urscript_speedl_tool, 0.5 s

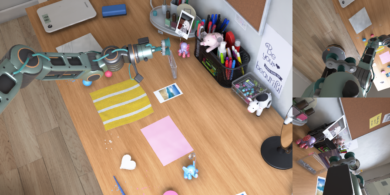R 21 828 839, 98 -6 17, -3 -99 -16, 0. L -489 583 831, 0 100 0, 94 0 -33, 40. Camera 1707, -5 79 61, 100 7 0

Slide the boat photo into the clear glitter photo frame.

speedl(in_tool([-0.001, -0.006, 0.003, 0.00, 0.00, 0.00]), a=5) # right
rq_move(255) # right
speedl(in_tool([0.000, 0.000, 0.000, 0.00, 0.00, 0.00]), a=5) # left
rq_move(0) # left
